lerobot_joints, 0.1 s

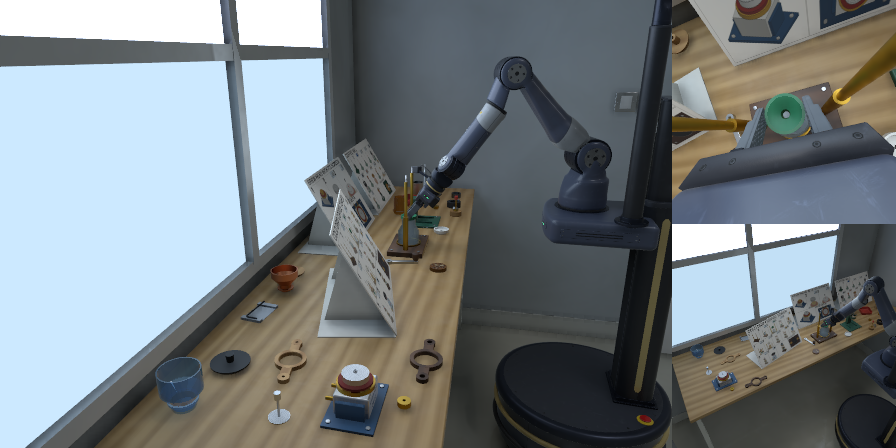R joints -17 49 95 -103 9 -66, 613 133 901, 63 4 -77, 6 -100 0, 53. Torso joints 545. Base. Camera 274 1770 1420, 33 -89 -31, -94 -34 -4
{"j1.pos": -16.7, "j2.pos": 48.7, "j3.pos": 94.7, "j4.pos": -103.5, "j5.pos": 8.6, "j6.pos": -65.8, "grip.pos": 48, "t1.pos": 544.5, "forward.pos": 0.0, "left.pos": 0.0, "turn_left.pos": 0.0}

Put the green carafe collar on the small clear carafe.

{"j1.pos": -16.7, "j2.pos": 49.4, "j3.pos": 94.6, "j4.pos": -107.1, "j5.pos": 8.7, "j6.pos": -62.2, "grip.pos": 39, "t1.pos": 544.5, "forward.pos": 0.0, "left.pos": 0.0, "turn_left.pos": 0.0}
